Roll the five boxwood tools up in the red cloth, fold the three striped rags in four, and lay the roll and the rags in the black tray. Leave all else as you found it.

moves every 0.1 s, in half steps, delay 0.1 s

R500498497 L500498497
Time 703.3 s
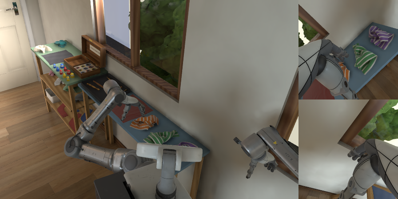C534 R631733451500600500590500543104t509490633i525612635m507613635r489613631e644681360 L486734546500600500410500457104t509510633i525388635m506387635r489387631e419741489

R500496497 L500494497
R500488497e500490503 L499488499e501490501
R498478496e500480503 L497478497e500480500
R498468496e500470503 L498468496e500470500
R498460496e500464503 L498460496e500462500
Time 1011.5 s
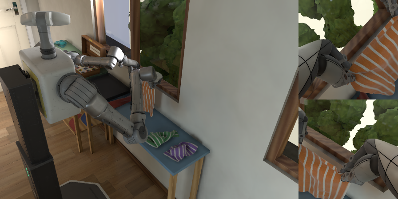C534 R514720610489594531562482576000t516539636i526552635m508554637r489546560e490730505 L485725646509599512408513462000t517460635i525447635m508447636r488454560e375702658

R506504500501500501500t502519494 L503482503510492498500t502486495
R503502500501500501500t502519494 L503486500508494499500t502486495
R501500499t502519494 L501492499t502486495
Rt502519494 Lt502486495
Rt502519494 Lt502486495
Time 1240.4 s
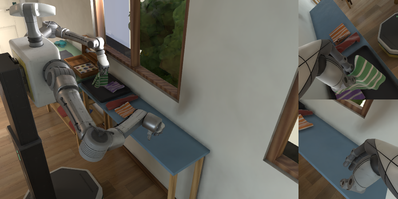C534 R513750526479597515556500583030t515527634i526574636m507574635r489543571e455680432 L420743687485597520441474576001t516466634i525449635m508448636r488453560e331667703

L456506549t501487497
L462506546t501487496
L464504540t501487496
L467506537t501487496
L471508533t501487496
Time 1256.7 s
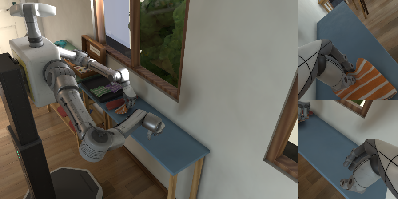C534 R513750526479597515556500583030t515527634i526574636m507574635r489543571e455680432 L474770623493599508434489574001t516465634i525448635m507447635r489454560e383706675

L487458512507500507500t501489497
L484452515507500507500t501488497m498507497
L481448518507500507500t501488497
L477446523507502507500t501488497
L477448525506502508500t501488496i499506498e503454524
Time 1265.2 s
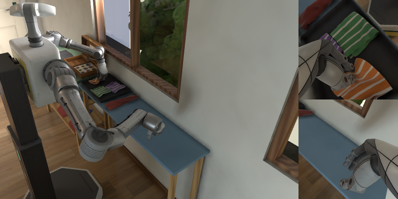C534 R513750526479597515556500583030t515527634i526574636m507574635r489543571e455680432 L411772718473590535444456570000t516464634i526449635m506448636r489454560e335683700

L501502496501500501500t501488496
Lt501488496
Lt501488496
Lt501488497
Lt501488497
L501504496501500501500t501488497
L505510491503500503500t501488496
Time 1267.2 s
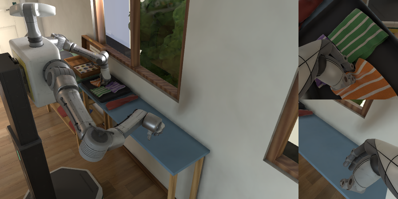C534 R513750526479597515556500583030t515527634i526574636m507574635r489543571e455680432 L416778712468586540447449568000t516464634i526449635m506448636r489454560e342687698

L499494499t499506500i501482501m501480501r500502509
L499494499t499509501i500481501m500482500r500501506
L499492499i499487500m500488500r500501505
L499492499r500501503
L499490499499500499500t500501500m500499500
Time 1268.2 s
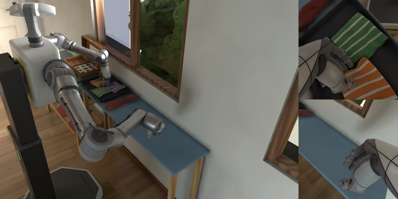C534 R513750526479597515556500583030t515527634i526574636m507574635r489543571e455680432 L417775711470587539446451569028t515471635i526427636m507427635r489457571e341685699

L505472491494500495500
L506470490493500496500
L509466484491500495500
L516460476491500492500
L524454467490500491500
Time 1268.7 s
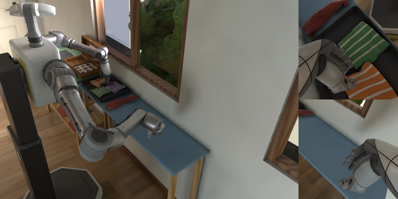C534 R513750526479597515556500583030t515527634i526574636m507574635r489543571e455680432 L419768708473590534445457571028t515471635i526427636m507427635r489457571e339682700

L529452459485500490500
L531458453485500490500
L534466450485500490500
L538478445487500491500
L543488439487500491500
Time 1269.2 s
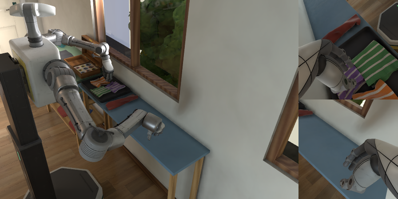C534 R513750526479597515556500583030t515527634i526574636m507574635r489543571e455680432 L427757697482596524441470575028t515471635i526427636m507427635r489457571e340680701

L550494432485500490500
L556494424485500490500e538518491
L555496423488500489500
L550496429488498489500
L538496445491500492500
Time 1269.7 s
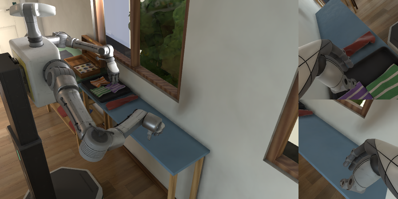C534 R513750526479597515556500583030t515527634i526574636m507574635r489543571e455680432 L442755679490599512439484578028t515471635i526427636m507427635r489457571e348684699

L526496462493500493500
L513498479
hold
hold
hold
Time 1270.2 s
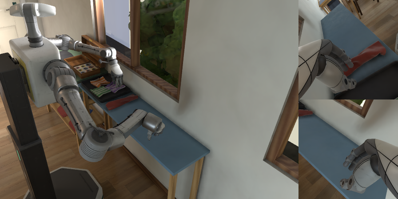C534 R513750526479597515556500583030t515527634i526574636m507574635r489543571e455680432 L449755670494600507439491578028t515471635i526427636m507427635r489457571e352688697

L497498500
hold
L501500496t499504500i500497500m500496500
L506502487499500499500t499507500i500493500m500493500
L514506478497500497500t498510500i500490500m500490500
L521510468496500496500t498511500i500489500m500489500
L525514460496500496500t498511500i500489500m500489500
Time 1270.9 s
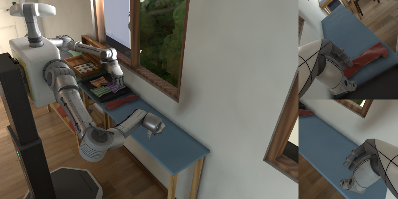C534 R513750526479597515556500583030t515527634i526574636m507574635r489543571e455680432 L450756667495600506438493578041t514478635i526420636m507420635r489457571e354689696

L525518460496500496500t499509499i500492500m500492500
L523518465496500496500m500495500
L519520469496500496500
L514522475
L510524482497500497500
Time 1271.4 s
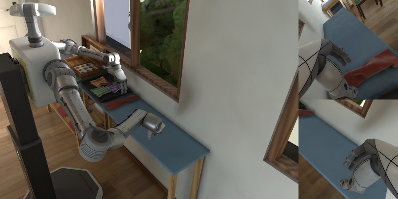C534 R513750526479597515556500583030t515527634i526574636m507574635r489543571e455680432 L458760658498600502438498579065t512490634i526409636m507408635r489457571e360695692

L506528487
L506530487
L505532491
L502532494500500497500
L500534497
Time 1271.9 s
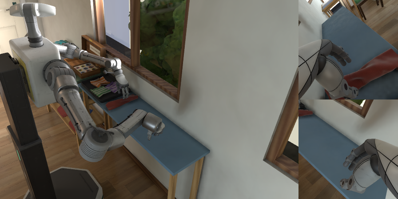C534 R513750526479597515556500583030t515527634i526574636m507574635r489543571e455680432 L460768654499600500438499579065t512490634i526409636m507408635r489457571e363700689

L497534500
L497536500
L497536500
L497530500
L497520500
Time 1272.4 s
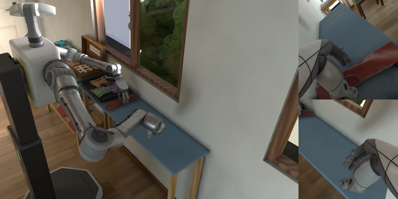C534 R513750526479597515556500583030t515527634i526574636m507574635r489543571e455680432 L461778654500600500438500579065t512490634i526409636m507408635r489457571e363705685

L496510499
hold
L497500500
hold
Lt500497501i500501500m500501500
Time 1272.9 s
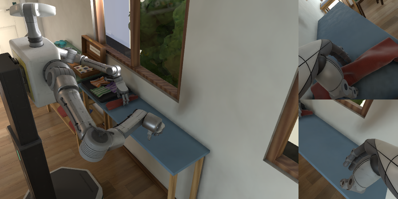C534 R513750526479597515556500583030t515527634i526574636m507574635r489543571e455680432 L461781654500600500438500579065t512490634i526409636m507408635r489457571e363706684

Lt501494501i500504500m500505500
Lt501494500i500505500
Li500505500m500505500
Lt501496500i500505500m500505500
Lt501497500i500505500m500505500
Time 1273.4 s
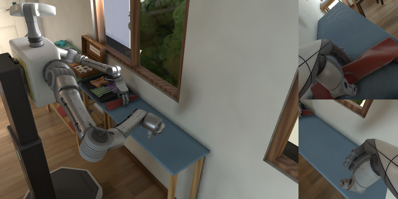C534 R513750526479597515556500583030t515527634i526574636m507574635r489543571e455680432 L461781654500600500438500579054t513484634i526414636m507413635r489457571e363707684

Lt501496500i500505500m500505500
Lt501496500i500506500m500505500
Lt501496500i500506500m500505500
Lt501496500i500506500m500505500
Lt501496500i500506500m500505500
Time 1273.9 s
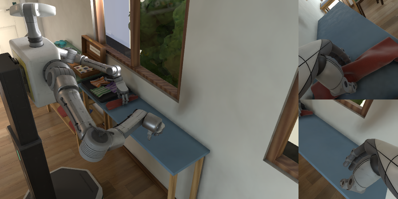C534 R513750526479597515556500583030t515527634i526574636m507574635r489543571e455680432 L461781654500600500438500579041t514479634i526422636m507421635r489457571e363707684

Lt501496500i500506500m500505500
Li500507500m500505500
Lt501494500i499508499m500506500
L497498500t500498500i499509499m500506499
Li499504499m500507499
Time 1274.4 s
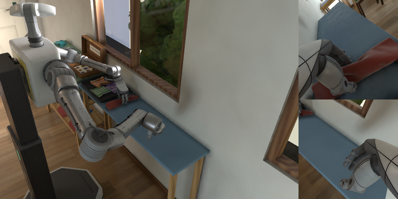C534 R513750526479597515556500583030t515527634i526574636m507574635r489543571e455680432 L461781654500600500438500579036t514479635i526427637m507427636r489457571e363707684

Lm500507499
Lm500507499
Lt501492499i500504499m500503498
Lt501487498i499506498m499505497r500500498
Lt502483497i499508498m499507497r500500497
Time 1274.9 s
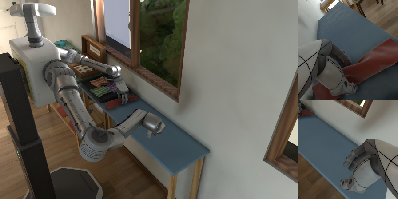C534 R513750526479597515556500583030t515527634i526574636m507574635r489543571e455680432 L461781654500600500438500579035t513482635i526430636m507430637r489457571e363706684

Lt502483497i499508498r500500497
Lt502483497r500500497
Lt502483497r500500497
Lt502483497r500500497
Lt502484497r500499497
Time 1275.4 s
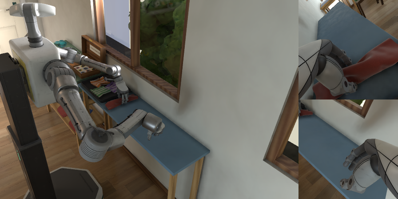C534 R513750526479597515556500583030t515527634i526574636m507574635r489543571e455680432 L461781654500600500438500579033t514480635i526431636m507430636r489456567e363706684

Lt502484497r500499497
Lt502484497r500499497
Lt502484497r500499497
Lt502484497
L497500500t502484497r500499499
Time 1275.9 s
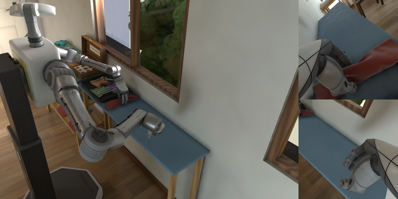C534 R513750526479597515556500583030t515527634i526574636m507574635r489543571e455680432 L461781654500600500438500579033t514480634i526431636m507430636r489455562e363706684

L497496500t502484497r500499499
L497492500t502484497
L497488500t501486498
L497484500t501490499i499504499m500505498r500500501
L497480500t501492499i499504499r500501502
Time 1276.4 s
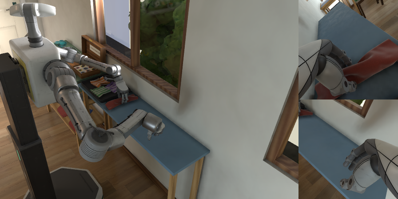C534 R513750526479597515556500583030t515527634i526574636m507574635r489543571e455680432 L461779654500600500438500579027t514476634i526433635m507432635r489454560e363706685

L497480500t500493499i500503500m500504499r500501503
L497478503t500495499i500503500m500503500r500500501
L497476503t500494499i500504499m500504499
L497472503t500494499i499505499m500504499r500499499e504482511
L496472502t500495499m500504499r500499498
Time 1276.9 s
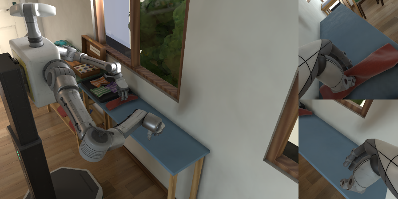C534 R513750526479597515556500583030t515527634i526574636m507574635r489543571e455680432 L461774654500600500438500579010t516465632i525439634m507438634r489454562e362704687

L496474502t499496499i500503500
L496480502t499497500i500503500m500503500
L499486501t499497500
L499492501t499507503i501496502m500496503r500502505
Lt499505502i501499501m500499502r500503511
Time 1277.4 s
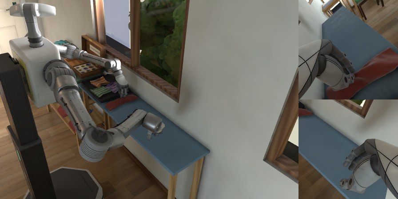C534 R513750526479597515556500583030t515527634i526574636m507574635r489543571e455680432 L460769654500600500438500579000t517459632i525444634m507443633r489453560e362700689

Lt500500502i501502501m500502502
Lm500505500
Lt501495500
Lt500498500i500495500m500496500
Lt500503500i500490501m500491500
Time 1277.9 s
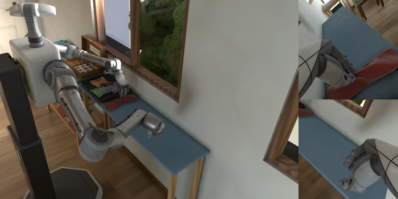C534 R513750526479597515556500583030t515527634i526574636m507574635r489543571e455680432 L460769654500600500438500579000t517460634i526445635m507445635r489456571e362700689

Lt499507500i500487501m500488500
Lt498510500i500489500m500489500
Lt498511500i500490499m500489500
Lt498511500i500489500m500489500
Lt498511500i500489500m500489500
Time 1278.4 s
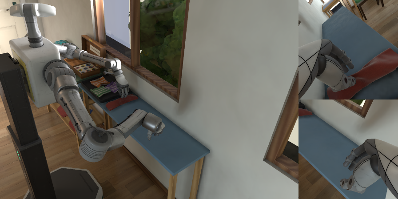C534 R513750526479597515556500583030t515527634i526574636m507574635r489543571e455680432 L460769654500600500438500579023t515469634i526430635m507429635r489456571e362700689

Lt498511500i500489500m500489500
Lt498509500i500491500m500491500
hold
hold
hold
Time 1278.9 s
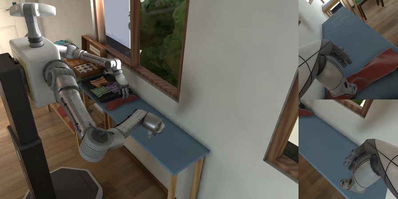C534 R513750526479597515556500583030t515527634i526574636m507574635r489543571e455680432 L460769654500600500438500579053t513484634i526414636m507414635r489456571e362700689

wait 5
L499500499
hold
L497500497
L496500499
L497502500
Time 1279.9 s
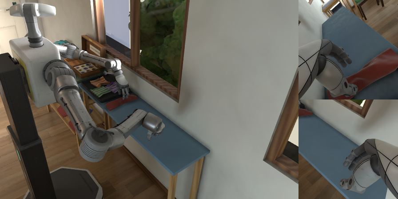C534 R513750526479597515556500583030t515527634i526574636m507574635r489543571e455680432 L460769654500600500438500579055t513484634i526414636m507413635r489456571e362700689

L497502500
L499506499
L499510499
L499516499
L496522499
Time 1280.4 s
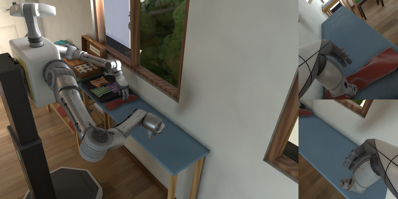C534 R513750526479597515556500583030t515527634i526574636m507574635r489543571e455680432 L461771654500600500438500579055t513484634i526414636m507413635r489456571e363701688

L496528499
L499530499
L499528499
L499524499
L497518500
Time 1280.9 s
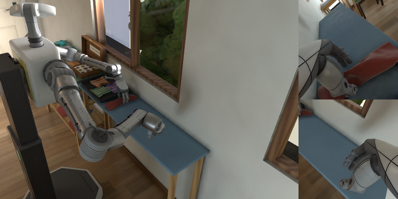C534 R513750526479597515556500583030t515527634i526574636m507574635r489543571e455680432 L461778654500600500438500579055t513484634i526414636m507413635r489456571e363705686

L497512500
hold
hold
hold
Lt501495500i500503500m500503500
Lt501493500i500505500m500505500
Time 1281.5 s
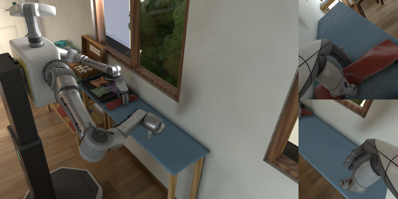C534 R513750526479597515556500583030t515527634i526574636m507574635r489543571e455680432 L461781654500600500438500579055t513484634i526414636m507413635r489456571e364706685

Li500505500m500505500
Lt501495500i500506500m500505500
Lt501495500i500506500m500505500
Li500506500m500505500
Lt501495500i500506500m500505500
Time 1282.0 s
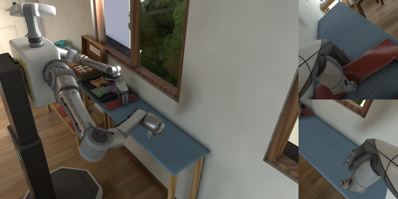C534 R513750526479597515556500583030t515527634i526574636m507574635r489543571e455680432 L461781654500600500438500579037t514476635i526423636m507422635r489456571e363706685

Lt501495500i500506500m500505500
Lt501494500i500507500m500505500
L497500500t500497499i500508499m500505500
Li499504499m500506500
Lm500506499
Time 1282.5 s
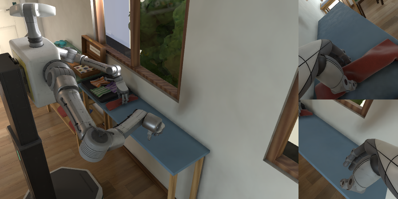C534 R513750526479597515556500583030t515527634i526574636m507574635r489543571e455680432 L461780653500600500438500579033t514477635i527427636m507427636r489456571e364706685

Lt501496499m500507499
Lt501494499i500504499m500503499
Lt501490498i500506499m500505498r500500499
Lt501485497i499507498m499507497r500500497
Lt501488498i499505499m499505498
Lt501489498r500500497
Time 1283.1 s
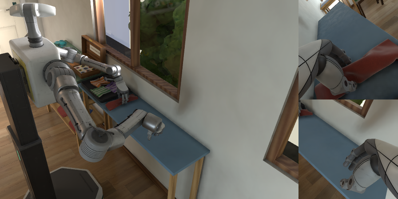C534 R513750526479597515556500583030t515527634i526574636m507574635r489543571e455680432 L461780653500600500438500579032t514477634i526428636m507428636r489456570e364706685

Lt501489498r500500497
Lt501489498r500500497
Lt501489498r500499497
Lt501489498
L497500500t501489498
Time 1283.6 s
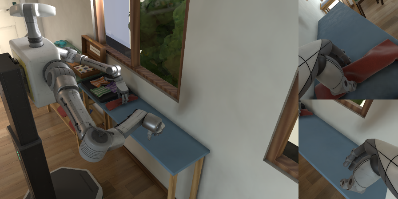C534 R513750526479597515556500583030t515527634i526574636m507574635r489543571e455680432 L461780653500600500438500579032t514477634i526428636m506428636r489456565e364706685

L497498500t501490498
L497496500
L497494500t501490499
L497494500t501491499
L497494500t501492499
L497494500t501491498i500505499m500505499
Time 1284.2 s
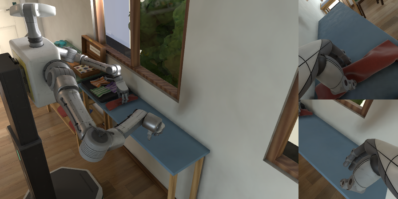C534 R513750526479597515556500583030t515527634i526574636m507574635r489543571e455680432 L461780653500600500438500579027t515473634i525430635m506430635r489455564e363706685

Lt501490498r500499499
Lt501490498i499505499m500506498r500499498
Lt500492498i499504499r500499498
Lt500492498i499505499
Lt500491498m500505498r500500499
